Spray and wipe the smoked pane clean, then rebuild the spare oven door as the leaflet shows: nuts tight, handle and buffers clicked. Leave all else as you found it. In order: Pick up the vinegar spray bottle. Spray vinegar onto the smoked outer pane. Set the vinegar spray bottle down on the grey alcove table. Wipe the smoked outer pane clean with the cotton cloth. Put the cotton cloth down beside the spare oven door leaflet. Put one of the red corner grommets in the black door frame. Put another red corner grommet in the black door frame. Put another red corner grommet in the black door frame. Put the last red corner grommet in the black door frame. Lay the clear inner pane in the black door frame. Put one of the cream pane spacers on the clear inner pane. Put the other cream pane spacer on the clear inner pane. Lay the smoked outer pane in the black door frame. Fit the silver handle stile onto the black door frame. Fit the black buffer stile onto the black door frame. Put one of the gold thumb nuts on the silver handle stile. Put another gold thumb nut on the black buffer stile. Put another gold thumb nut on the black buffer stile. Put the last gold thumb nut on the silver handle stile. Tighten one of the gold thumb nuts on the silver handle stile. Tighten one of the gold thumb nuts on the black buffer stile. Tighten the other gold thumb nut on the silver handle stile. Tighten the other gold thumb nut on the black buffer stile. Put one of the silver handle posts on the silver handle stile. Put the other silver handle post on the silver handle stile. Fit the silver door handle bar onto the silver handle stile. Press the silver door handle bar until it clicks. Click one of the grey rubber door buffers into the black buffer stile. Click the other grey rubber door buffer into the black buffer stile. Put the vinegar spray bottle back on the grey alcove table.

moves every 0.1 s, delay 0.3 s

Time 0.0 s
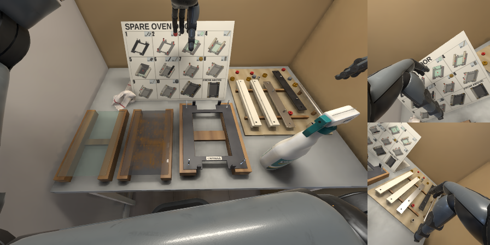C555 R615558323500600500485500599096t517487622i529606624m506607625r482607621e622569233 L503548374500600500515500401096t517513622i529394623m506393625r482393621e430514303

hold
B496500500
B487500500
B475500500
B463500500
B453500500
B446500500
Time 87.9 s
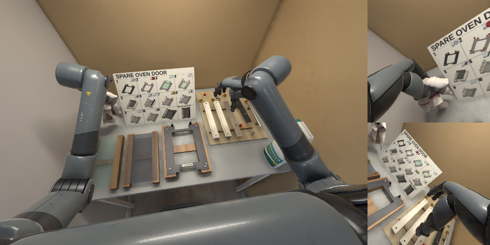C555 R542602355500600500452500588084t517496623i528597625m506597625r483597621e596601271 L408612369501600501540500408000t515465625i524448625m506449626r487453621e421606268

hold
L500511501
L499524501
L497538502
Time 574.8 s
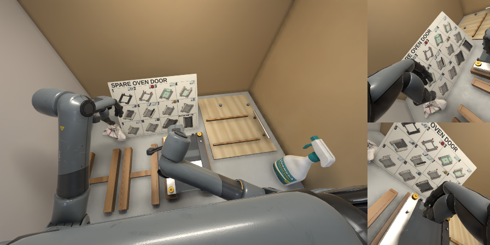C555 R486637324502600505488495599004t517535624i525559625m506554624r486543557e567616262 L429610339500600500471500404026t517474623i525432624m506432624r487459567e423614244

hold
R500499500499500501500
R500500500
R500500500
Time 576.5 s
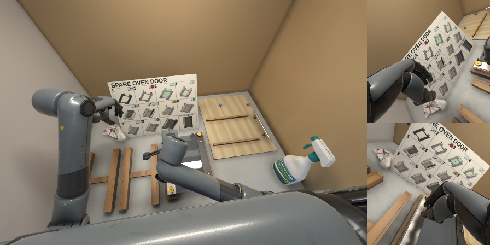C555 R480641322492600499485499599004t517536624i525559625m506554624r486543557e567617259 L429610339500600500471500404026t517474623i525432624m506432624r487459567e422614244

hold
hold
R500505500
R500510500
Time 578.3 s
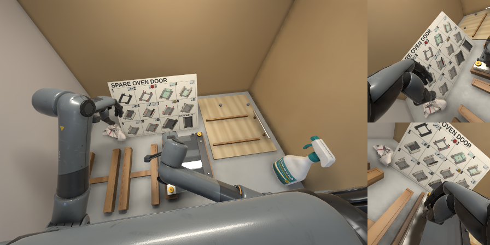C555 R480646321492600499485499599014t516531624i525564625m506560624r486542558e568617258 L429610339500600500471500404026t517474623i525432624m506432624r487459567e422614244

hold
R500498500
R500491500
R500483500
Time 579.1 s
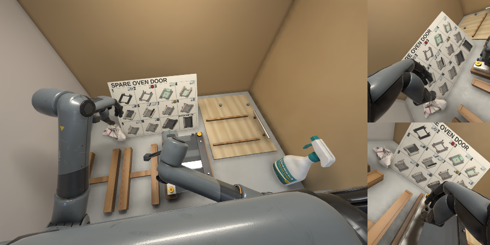C555 R480641321492600500485499599022t516528624i525567625m506566624r487540566e566617259 L429610339500600500471500404026t517474623i525432624m506432624r487459567e422614244

hold
hold
Rt500499500i500502500
Rt500490502i501511502m500507502r500499505
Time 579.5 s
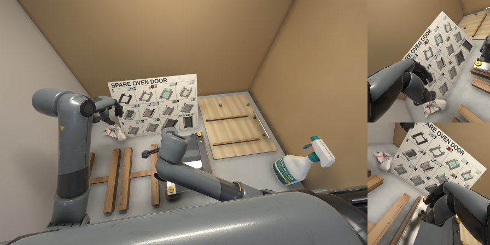C555 R480637321492600499485499599022t516528624i525567625m506566624r487540566e566617260 L429611339500600500471500404026t517474623i525432624m506432624r487459567e422614244

Rt500476502i502522502m500520503r500502526
Rt501467499i503532499m500528502r498529550
Rt501469496i503528496m500529500r496557549
Rm500522498r495558528
Rm500514497r497535507
Rr498517498
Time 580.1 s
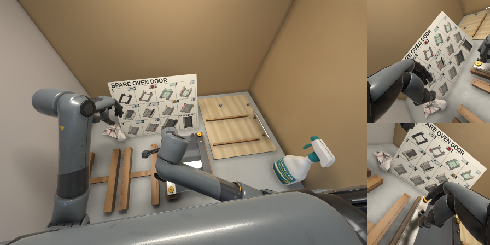C555 R480637321492600499485499599074t517501625i528594626m506589627r487551607e566617260 L429611339500600500471500404026t517474623i525432624m506432624r487459567e422614244

Ri500501500r499510498
R505499502500502500500t500505502i499489502m500495500r500498498
R515499505501505499500t500511502i498484502m500489501r501490499
R530500510501510499500t500511502i499485501m500487501
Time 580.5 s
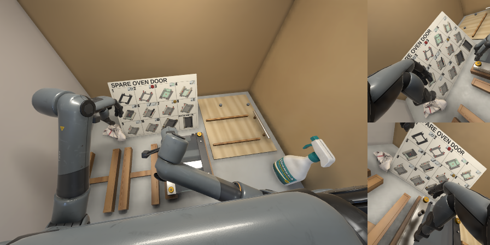C555 R480637321492600499485499599096t517487622i529606623m506607624r483602622e566617260 L429611339500600500471500404026t517474623i525432624m506432624r487459567e422614244

R545500515501516499500t500511501i499489500m500488500r501489500
R554499518501519498500i499490500m500489500r501488500
R558499519501520497500i499489500m500489500r501488500e518496490
R559499520502521497500t499504499i499489500m500488500r501488500e517496492
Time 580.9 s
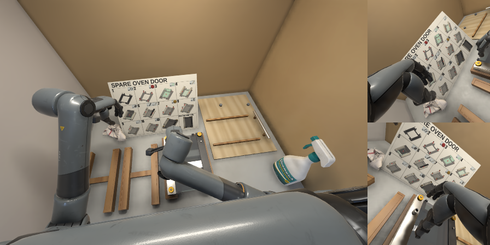C555 R490637325493600501496499600079t517497624i527590625m506595625r483594621e571616256 L429611339500600500471500404026t517474623i525432624m506432624r487459567e423614244

R559500521502521497500t499507499i499489500m500488500r501488500e514496491
R559500521502521497500t500508499i499494499m500488499r501494500e511497493
R560499520502521497500t500508500i500496500m500494500r500495500e509497496
R560499520501521497500t500511500m500496500r500497500e507498499
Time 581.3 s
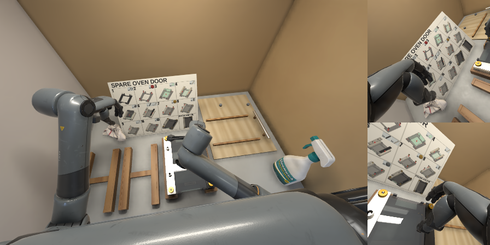C555 R515636334497600505527496596058t517504624i526577625m506581625r485579621e578615252 L429611339500600500471500404026t517474623i525432624m506432624r487459567e422614244

R560500521501521497500t500512500i500499500m500498500e506498502
R560500521502521497500t500503499i500497499m500497499e505498505
R559499521502521497500t500501500i500499500m500499500e504498508
R559499521502521497500t500501500e502498512
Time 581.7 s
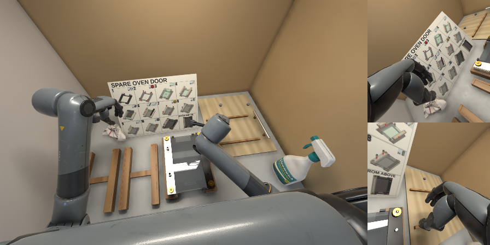C555 R542636343502600506556493583040t517516624i526571625m506572625r485572621e581613251 L429610339500600500471501404026t517474623i525432624m506432624r487459567e422614244

R559499521502521497500t500506500i500499500m500499500e502497515
R559499521502521497500t500502500i500501500m500501500e503496519
R559499521501521497500t500502500m500501500e503496522
R558501521501521497500m500501500e502495525
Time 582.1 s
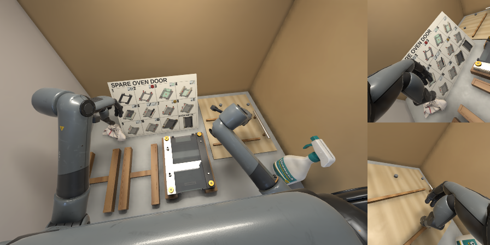C555 R568636353508599507579489561034t517519624i526570625m506571625r485572621e583612255 L429610339500600500471501404026t517474623i525432624m506432624r487459567e422614244

R556503520502521497500e502493527
R547505517501519498500
R534507512501515498500
R519506507501510498500
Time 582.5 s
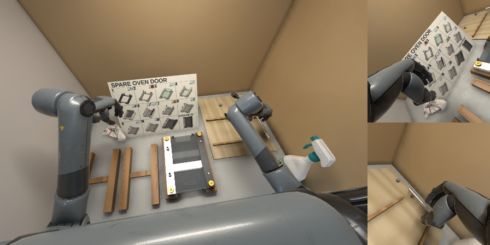C555 R594636362514599505593485533032t517522624i526571625m506571625r485572621e584610266 L429610339500600500471501404026t517474623i525432624m506432624r487459567e422614244

R507503503
hold
hold
hold
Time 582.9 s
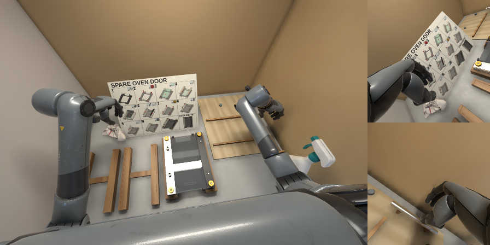C555 R607639366517599503598483514032t517522624i526571625m506571625r485572621e583608272 L429610339500600500471500404026t517474623i525432624m506432624r487459567e422614244

hold
R500509500
R500518500
R499526500499499500500
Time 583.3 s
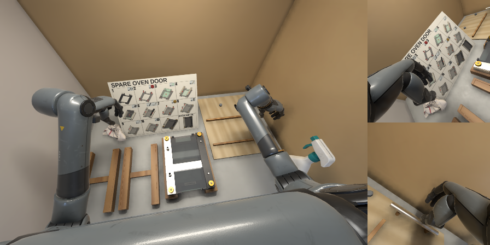C555 R607639366517598503597483514032t517522624i526571625m506571625r485572621e583608272 L429610339500600500471500404026t517474623i525432624m506432624r487459567e422614244

R499529500
R500525500
R500519500
R500514500
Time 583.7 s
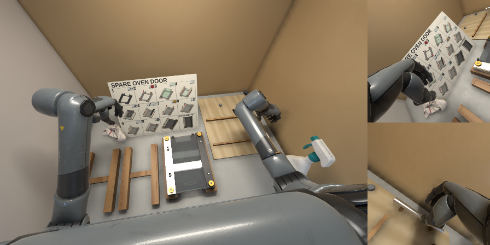C555 R607649366517599502597483515032t517522624i526571625m506571625r485572621e581609271 L429610339500600500471500404026t517474623i525432624m506432624r487459567e422614244

R500510499
R500505500
R500502500
hold
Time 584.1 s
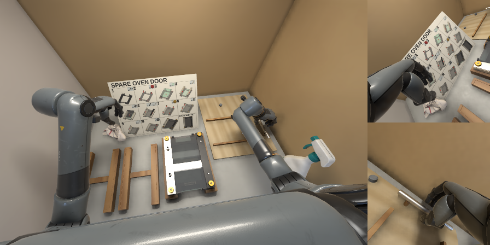C555 R607656366517598502597483515032t517522624i526571625m506571625r485572621e580610271 L429610339500600500471500404026t517474623i525432624m506432624r487459567e422614244

hold
Rt500505500i500495500m500495500r500495500
hold
Rt500505500i500495500m500495500r500495500
Rt500504500i499495500m500495500r500495500
Rt500504500i500495500m500495500r500495500
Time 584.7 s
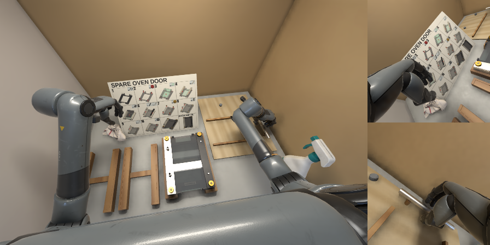C555 R607657367517599502597483515028t517525624i526569625m506569625r485569621e580610271 L429610339500600500471500404026t517474623i525432624m506432624r487459567e422614244

Rt500504500i499495500m500495500r500495500
Rt500505500i499494500m500495500r500495500
Rt500505500i499494500m500495500r500495500
Rt500505500i500496500m500495500r500495500
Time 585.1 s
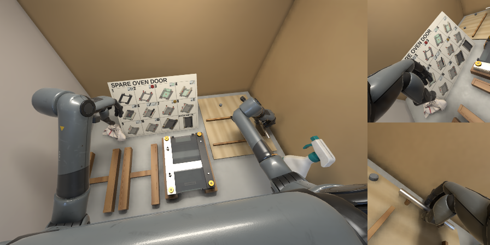C555 R607657366517599502597483515016t517530624i525563625m506563625r486563621e580610271 L429610339500600500471500404026t517474623i525432624m506432624r487459567e422614244

Rt500506498i500496498m500499499r501494500
Rt502517494i499491496m500497498r500497499
Rt503527488i499486493m500494496r500495498
Rt503529488i499485494m500493497r500494498
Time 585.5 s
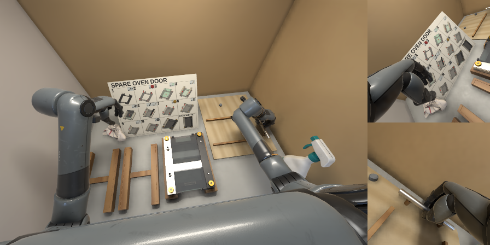C555 R607656367517598502597483515010t517532624i525559626m506559625r486558622e580610271 L429610339500600500471500404026t517474623i525432624m506432624r487459567e422614244

Ri499484493m500492496r500494498
Ri499484494m500492497
hold
hold
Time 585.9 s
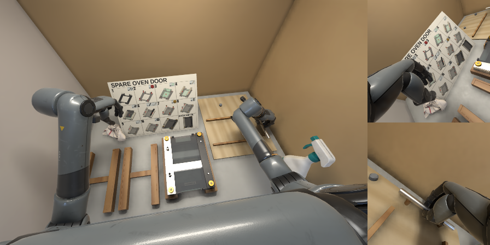C555 R607657366517598502597483515008t517534623i525558624m506559624r486558622e580610271 L429610339500600500471500404026t517474623i525432624m506432624r487459567e422614244

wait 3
R499500500
hold
hold
R499497500e503496500 L500498500
R499491500e503490500 L500491500e500491500
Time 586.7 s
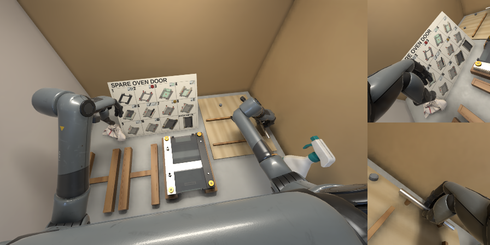C555 R607657367517598502597483515008t516534623i524558625m506559624r486558622e580610271 L429610339500600500471500404026t517474623i525432624m506432624r487459567e422614244

R499482500e501483499 L500483500e500483501
R499476500e500480500 L499478499e500479501
R500476500t505528488e500479500 L499477499e500479501
R501480500e500480500 L500480500e500480500
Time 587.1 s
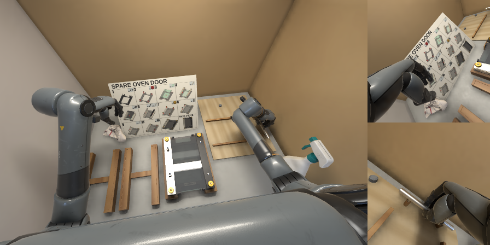C555 R607656366517599502597483515008t516534623i524558625m506558624r487557622e581610271 L429610339500600500471500404026t517474623i525432624m506432624r487459567e422614244

R501487500e500484499 L500487500e500484498
hold
L500500500
hold
